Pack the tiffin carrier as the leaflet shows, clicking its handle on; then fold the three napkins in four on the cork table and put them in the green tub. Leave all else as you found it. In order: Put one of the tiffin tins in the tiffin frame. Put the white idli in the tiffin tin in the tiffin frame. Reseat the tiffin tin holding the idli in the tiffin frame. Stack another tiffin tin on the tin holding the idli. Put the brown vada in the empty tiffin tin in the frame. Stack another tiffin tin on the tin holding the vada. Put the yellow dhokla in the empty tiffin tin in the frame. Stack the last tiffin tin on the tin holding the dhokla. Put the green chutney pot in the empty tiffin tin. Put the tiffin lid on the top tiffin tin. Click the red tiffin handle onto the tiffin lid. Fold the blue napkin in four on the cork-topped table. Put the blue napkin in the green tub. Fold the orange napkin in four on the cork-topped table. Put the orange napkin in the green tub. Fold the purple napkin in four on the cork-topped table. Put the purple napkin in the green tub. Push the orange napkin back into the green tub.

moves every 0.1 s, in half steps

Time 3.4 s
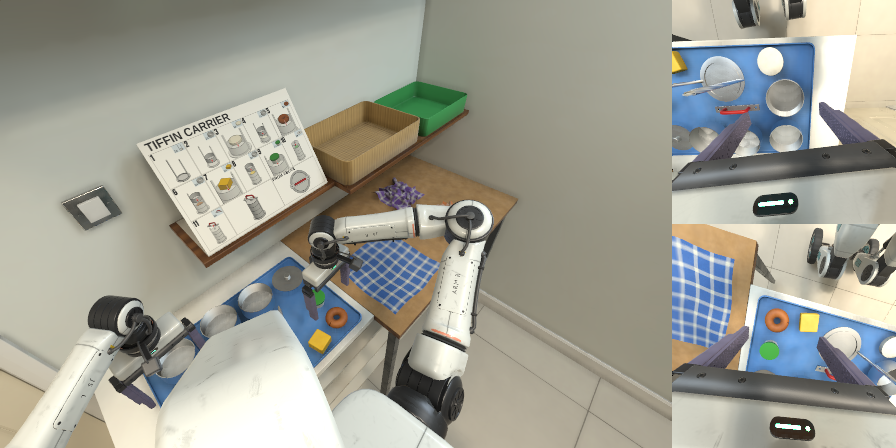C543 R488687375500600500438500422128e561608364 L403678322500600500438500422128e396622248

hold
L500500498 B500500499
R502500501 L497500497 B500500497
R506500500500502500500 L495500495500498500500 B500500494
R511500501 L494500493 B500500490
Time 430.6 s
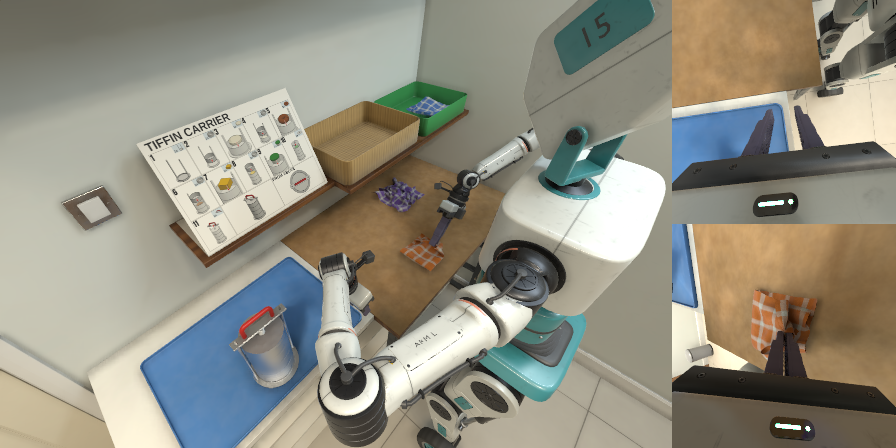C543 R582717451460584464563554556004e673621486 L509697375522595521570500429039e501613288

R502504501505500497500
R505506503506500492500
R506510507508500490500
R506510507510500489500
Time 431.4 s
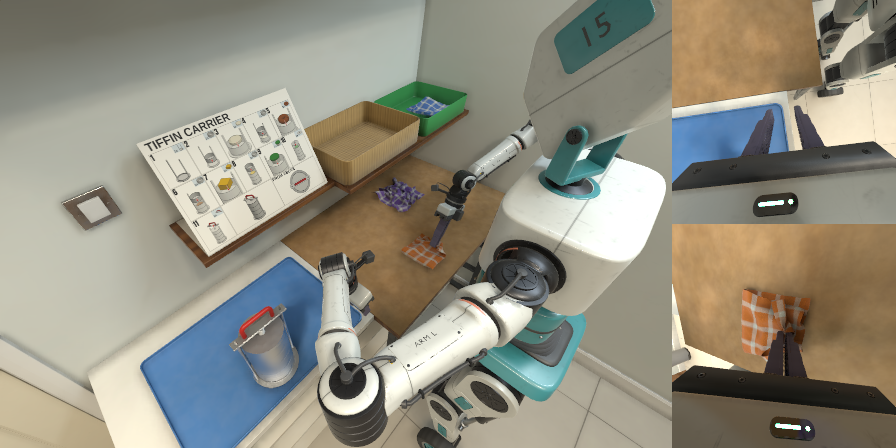C543 R584720452470591473568541561004e666619488 L509697375522595521570500429039e501613288

hold
hold
hold
R503498503500500500510
R505496505500500500516
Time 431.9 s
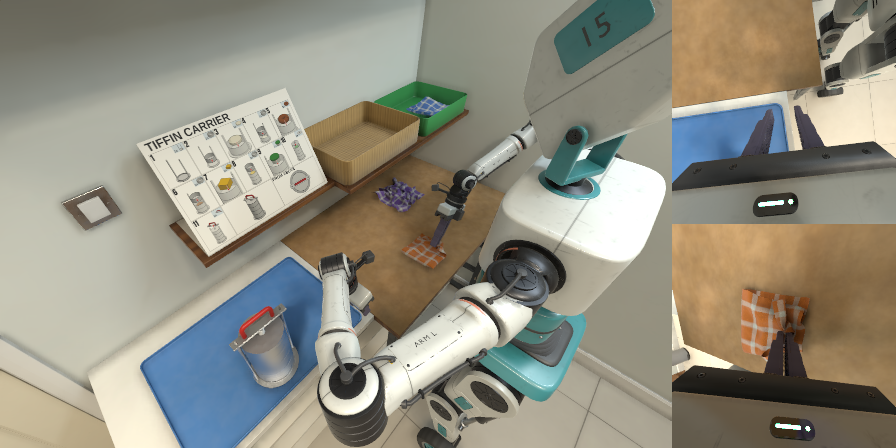C543 R585720453470591473568540561004e667619488 L509697375522595521570500429039e501613288

R505494505
R506496507
R511500510
R516502513
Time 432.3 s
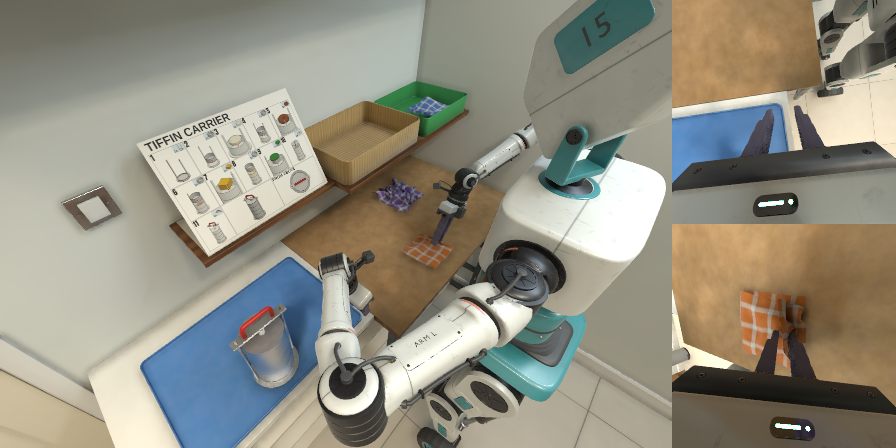C543 R587719455469591473568541561020e669618487 L509697375522595521570500429039e501613288

R521504517
R526504522
R529504524
R529500526
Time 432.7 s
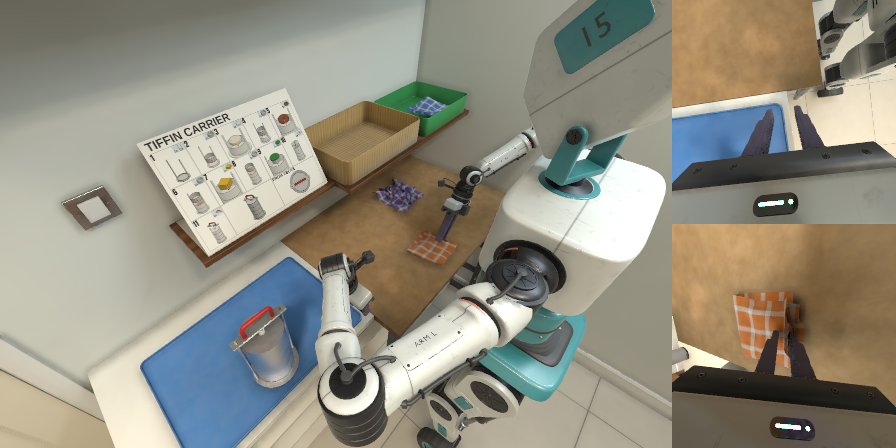C543 R592720459469591473568541561020e675618486 L509697375522595521570500429039e501613288

R527494526
R524488523
R521476517
R514464513
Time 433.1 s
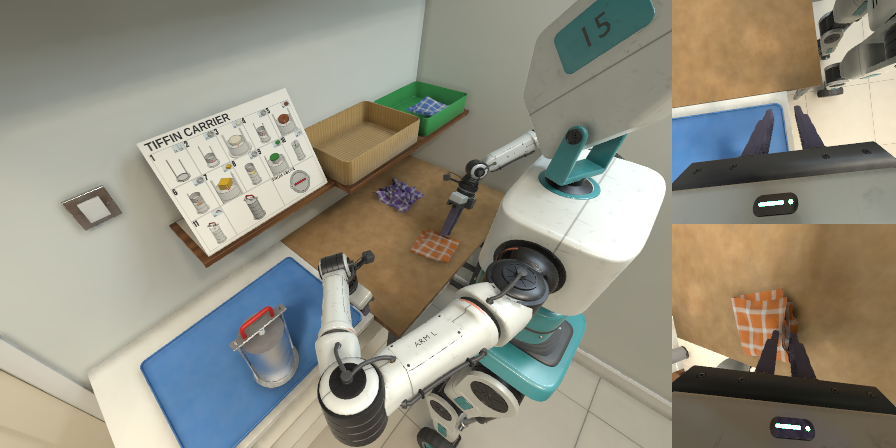C543 R598716464469591473568541561020e683617483 L509697375522595521570500429039e501613288

R506458507
R502460501
R500476500
R500492500
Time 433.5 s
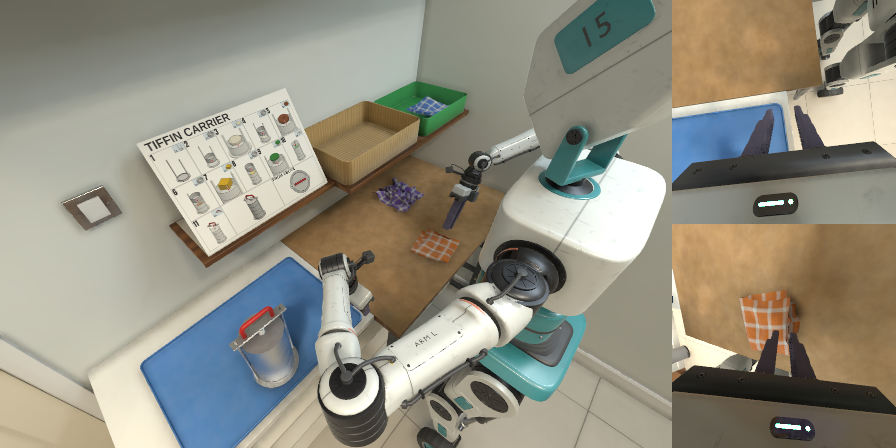C543 R598709464470591473568541561020e687614482 L509697374522595521570500429039e501613288

hold
hold
R494498493501498498500
R488498486505496495504
R483496480508492492500
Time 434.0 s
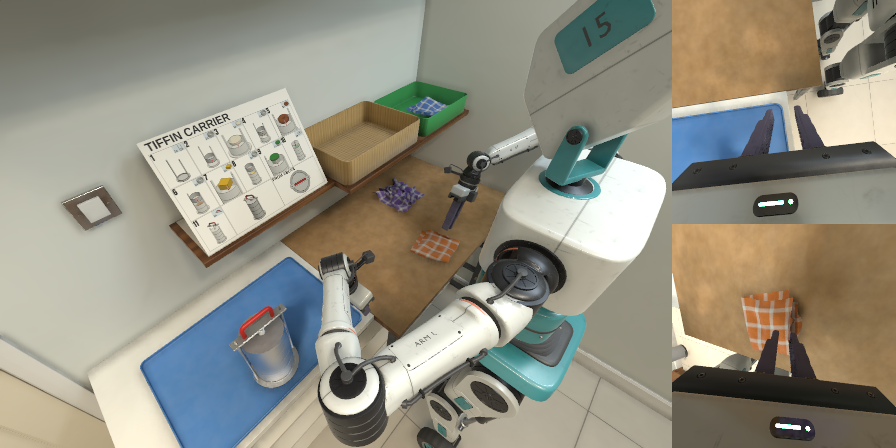C543 R597708463472592474568538563020e684614483 L509697375522595521570500429039e501613288

R477494475512488489507e443488520
R474492469514486488500e429484522
R473494467514484488503e422484517
R473496467513484486500
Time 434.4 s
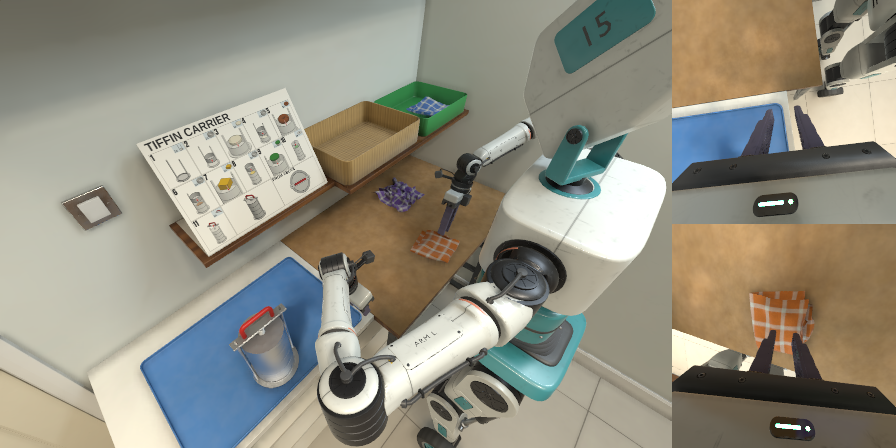C543 R591707457482597481563526573030e670611487 L509697374522595521570500429039e501613288

R471498468516486488500
R472504470516486490500
R474510469516486488505
R472514470516488488500
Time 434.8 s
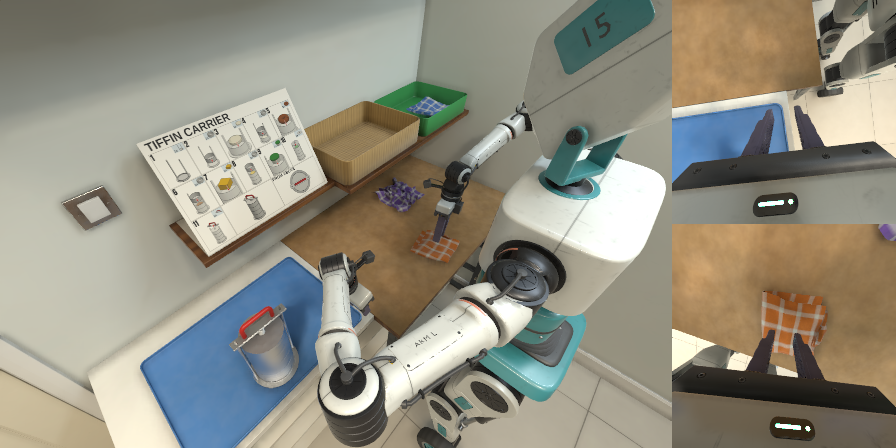C543 R585708450494599492557511582035e649610489 L509697375522595521570500429039e501613288

R472516470516488490500
R475516473516488492500
R478514477515490492500
R484510484509492494500
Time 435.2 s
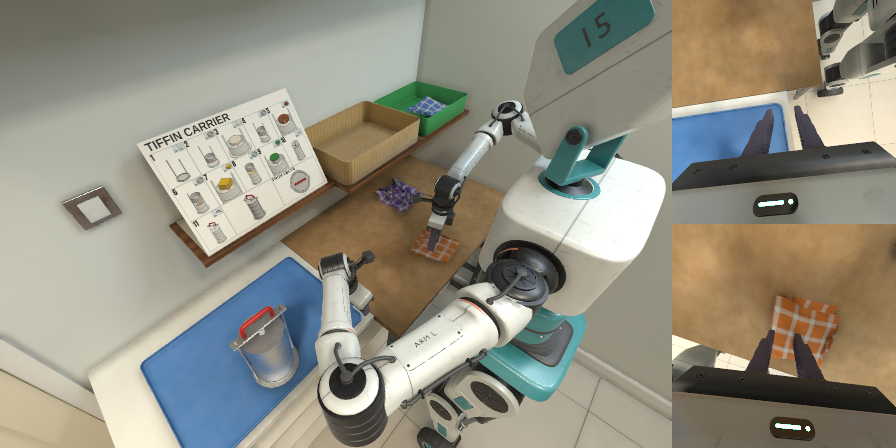C543 R580711444502600504550496587035e630611485 L509697375522595521570500429039e501613288

R489506490505494497503
R497502495
hold
R500500500
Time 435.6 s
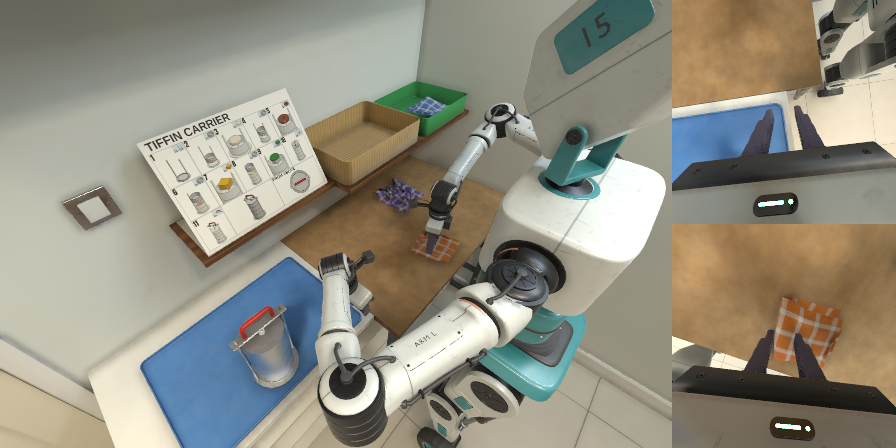C543 R578712442503600506547493588038e626611483 L509697375522595521570500429039e501613288

hold
hold
hold
R500508500500502500500
R498516499500504500503
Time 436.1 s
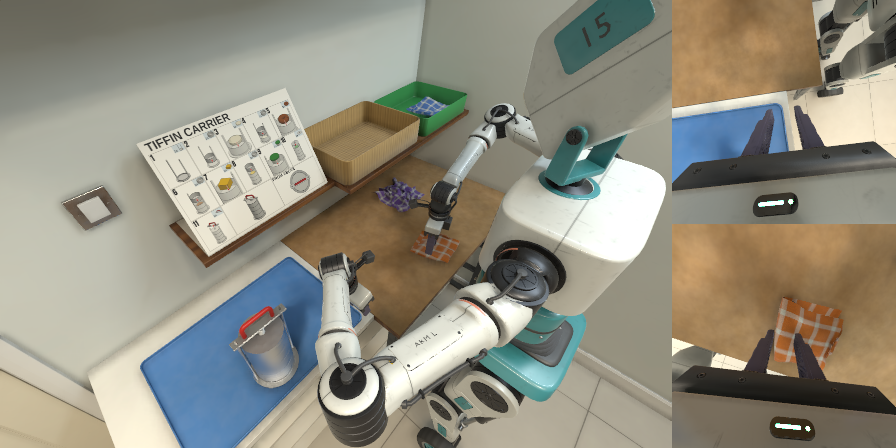C543 R578713442503600506548493587038e626612483 L509697375522595521570500429039e501613288

R495526497500506500500e484514492
R493534498500506500500e484518492
R496536499e488518495
R500534500e493520496
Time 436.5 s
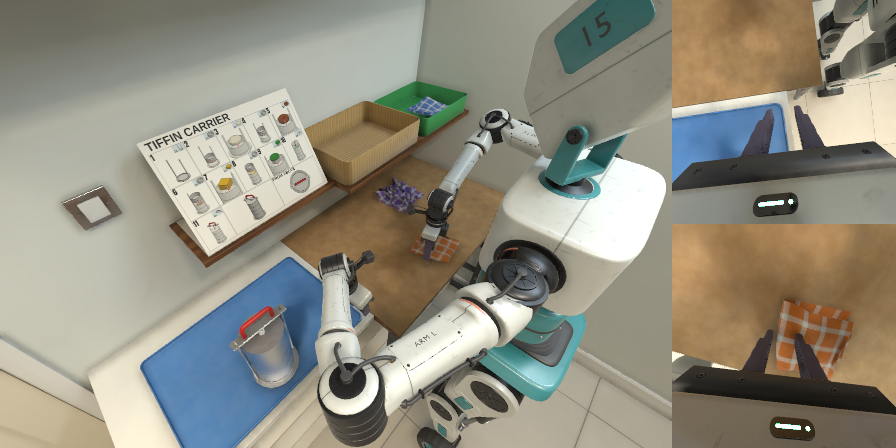C543 R577721442504600506551493586041e623615482 L509697374522595521570500429039e501613288

R500524500
R498514499
R500508500
R500506500
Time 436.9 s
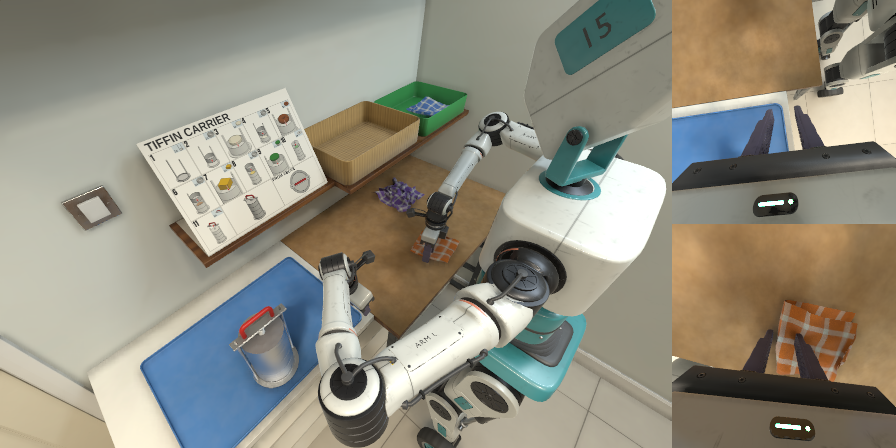C543 R577723442503600506551494586041e623618482 L510697374522595522570500429039e501613288

hold
hold
R500506500502500500494
hold
hold
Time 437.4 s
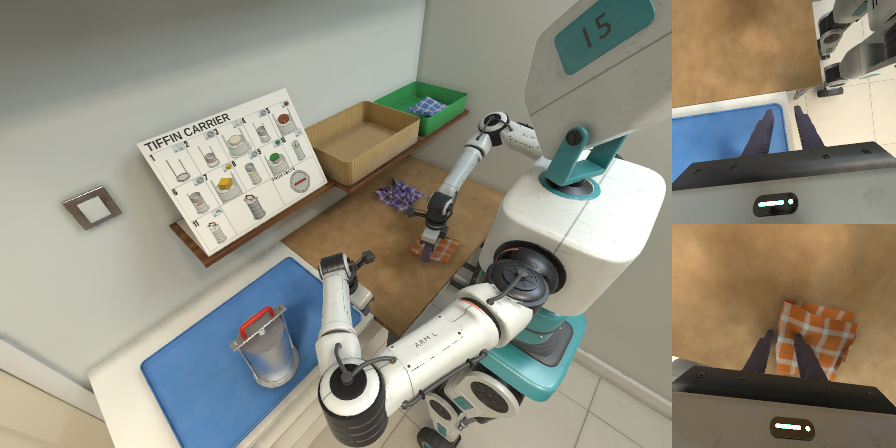C543 R577723442503600506551493586040e623618482 L509697374522595521570500429039e501613288

hold
hold
hold
R501506504500500500495
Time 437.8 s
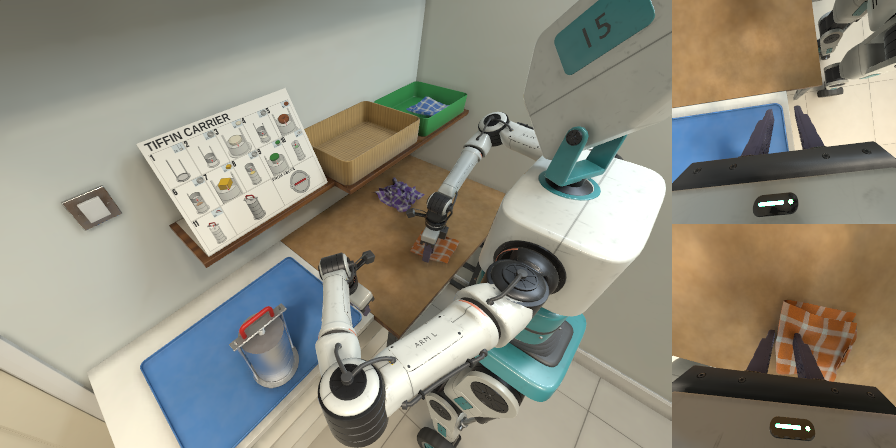C543 R577723442503600505551494586030e623618482 L509697374522595522570500429039e501613288

hold
R504506507502502500495
R505506511
R507506511502500500495
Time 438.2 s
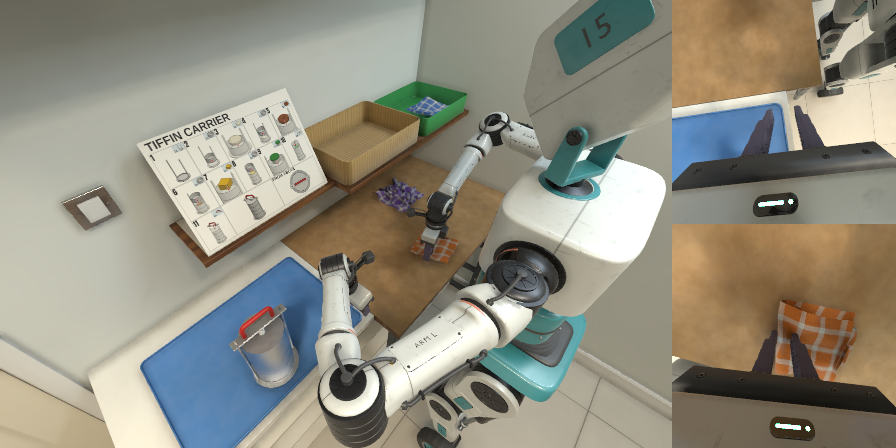C543 R577723442503600505551494586021e623618482 L509697374522595522570500429039e501613288

R507506511
R506506509501500498495
R507506511
R506506509500500500495
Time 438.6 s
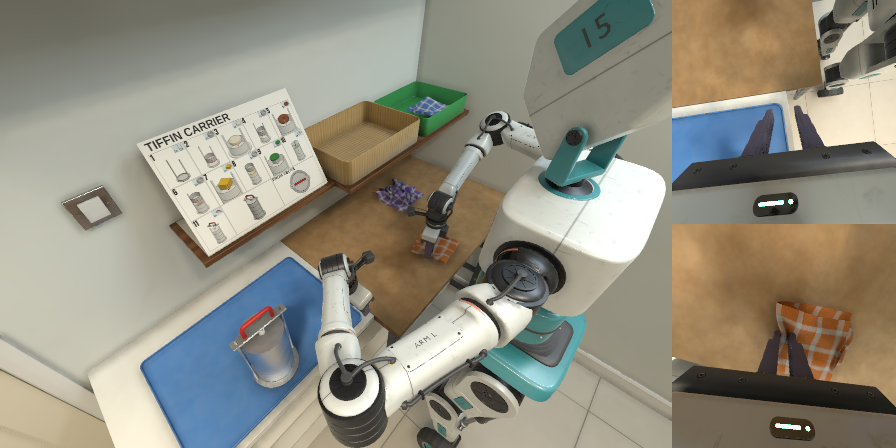C543 R578723444503600506551493586012e624617482 L509697374522595522570500429039e501613288

R507506511
R507506511502500500497
R507506511
R507506511500502498497
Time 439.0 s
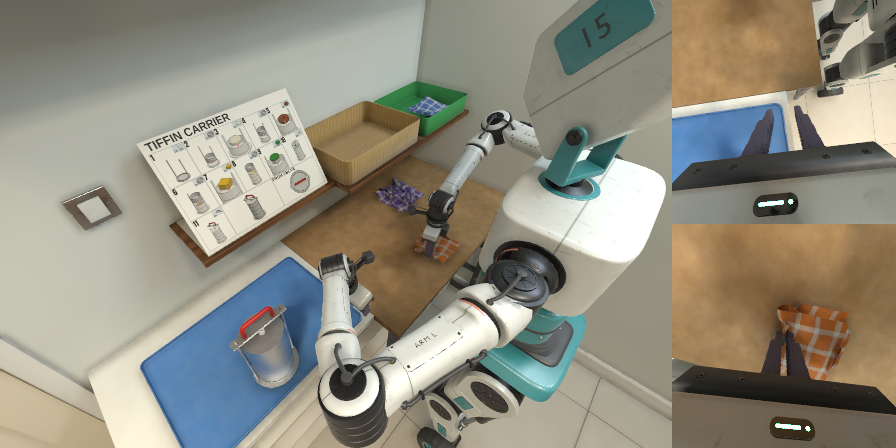C543 R579723445503600506551493586004e625617483 L509697374522595522570500429039e501613288

R506506509
R505506503500500500497
hold
hold
R505506503500500498504
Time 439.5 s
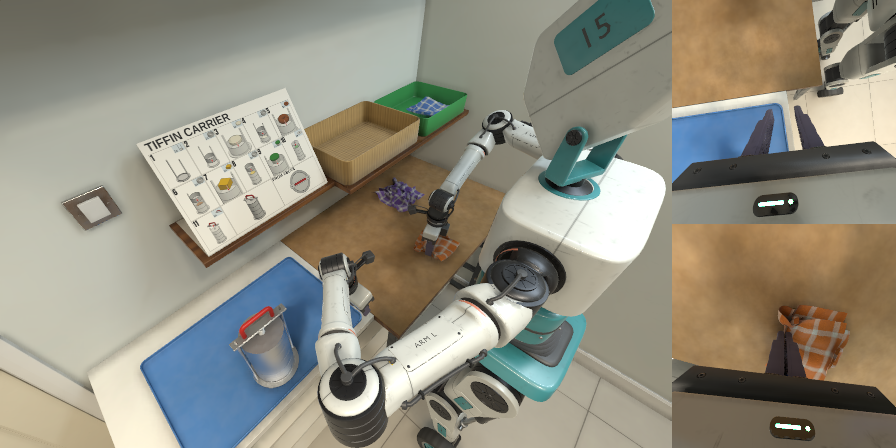C543 R579723445502600506551494586002e626617483 L509697374522595522570500429039e501613288

hold
hold
hold
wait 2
R504506501501500498512
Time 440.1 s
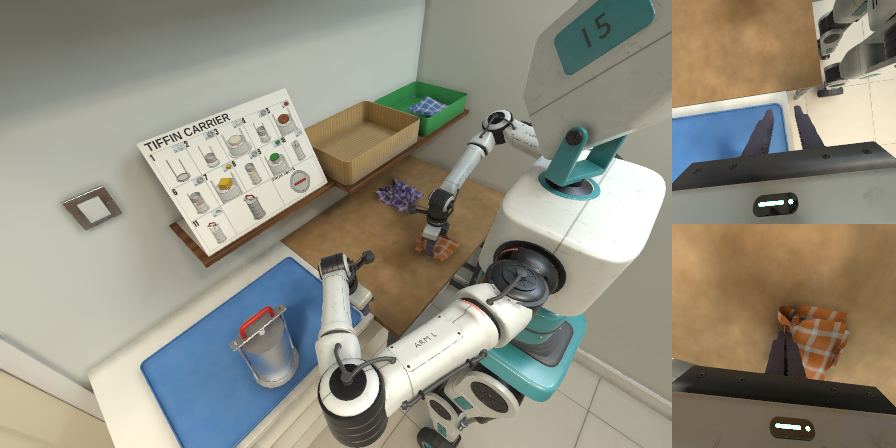C543 R579723445503600506551494586002e626617483 L509697374522595522570500429039e501613288

R504506499501500498519
R499506494
R495506489500500500508
R495506487
